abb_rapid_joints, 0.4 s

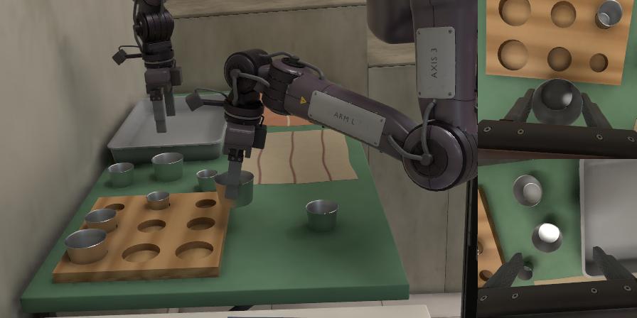R joints 82 36 -96 71 -77 -3 125, 560 -239 132, 0 0 -100, 0 -100 0, 110. L joints -3 14 -38 117 10 -96 30, 390 65 99, 21 0 -98, 1 -100 0, 70. Torso joints 837. Base. Camera 272 1133 556, 9 -93 -36, -99 -7 -8
T_ROB_R: MoveAbsJ [82.1,36.4,-96.4,71.5,-77.4,-2.5,125.3], vmax, fine, tool0;
T_ROB_R: g_MoveTo 110.0;
T_ROB_L: MoveAbsJ [-3.2,14.0,-37.8,117.2,10.4,-96.3,30.1], vmax, fine, tool0;
T_ROB_L: g_MoveTo 69.6;
Set_torso [837.1];
Set_base [0.0,0.0,0.0];

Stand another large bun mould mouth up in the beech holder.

T_ROB_R: MoveAbsJ [82.1,36.5,-96.4,71.5,-77.4,-2.5,125.3], vmax, fine, tool0;
T_ROB_L: MoveAbsJ [1.0,6.2,-23.7,108.7,7.7,-95.5,17.4], vmax, fine, tool0;
T_ROB_L: g_MoveTo 66.9;
Set_base [-0.1,0.0,0.0];
